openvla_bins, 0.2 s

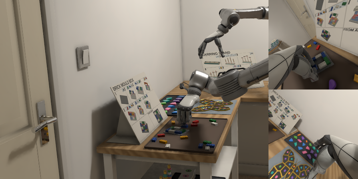R 441 -191 2015, 7 98 19, -97 2 24, 104, tips 9 -10 133, 25 112 135, 7 113 135, -11 113 131. L 229 165 1649, -2 98 19, 56 -15 81, 1, tips 18 -38 122, 19 -64 123, 7 -47 72, -11 -44 64. Camera 528, -6 -98 -19

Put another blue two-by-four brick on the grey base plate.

128 128 128 128 128 128 255 128 128 128 128 128 128 128 128 128 128 128 128 129 130 128 121 125 130 1 128 128 128 128 128 128 128 128 128 128 128 128
